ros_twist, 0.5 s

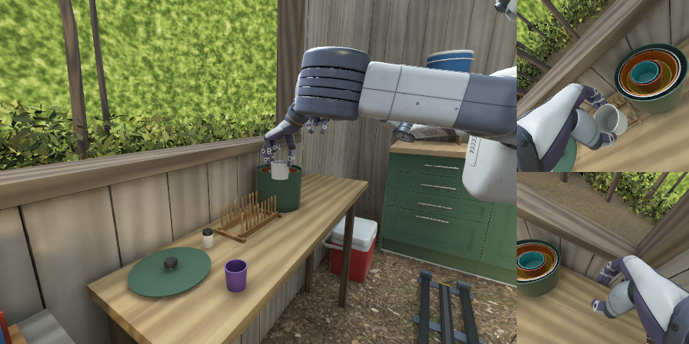R 631 -263 285, 1 26 -97, 100 0 1, 38, tips 15 21 125, 24 73 126, 6 73 125, -10 41 66, -21 39 60. L 609 106 208, -1 1 -100, -100 5 1, 53, tips 15 -11 124, 24 -79 125, 6 -79 125, -10 -41 57, -22 -41 51. Base. Camera 226 785 362, 55 -80 -24, -82 -57 0

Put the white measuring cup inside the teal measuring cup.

right_twist: {linear: {x: 0.000, y: 0.000, z: 0.000}, angular: {x: 0.00, y: 0.00, z: 0.00}}
right_gripper: {position: 0.038}
right_thumb: {thumb_x: 0.000, thumb_y: 0.000, thumb_z: 0.000}
right_index: {index_x: 0.000, index_y: 0.000, index_z: 0.000}
right_middle: {middle_x: 0.000, middle_y: 0.000, middle_z: 0.000}
right_ring: {ring_x: 0.000, ring_y: 0.000, ring_z: 0.000}
right_little: {little_x: 0.000, little_y: 0.000, little_z: 0.000}
left_twist: {linear: {x: 0.108, y: -0.186, z: 0.033}, angular: {x: 0.00, y: 0.01, z: -0.06}}
left_gripper: {position: 0.038}
left_thumb: {thumb_x: 0.000, thumb_y: 0.000, thumb_z: 0.000}
left_index: {index_x: 0.000, index_y: 0.000, index_z: 0.000}
left_middle: {middle_x: 0.000, middle_y: 0.000, middle_z: 0.000}
left_ring: {ring_x: 0.000, ring_y: 0.000, ring_z: 0.000}
left_little: {little_x: 0.000, little_y: 0.000, little_z: 0.000}
cmd_vel: {linear: {x: 0.000, y: 0.000}, angular: {z: 0.000}}
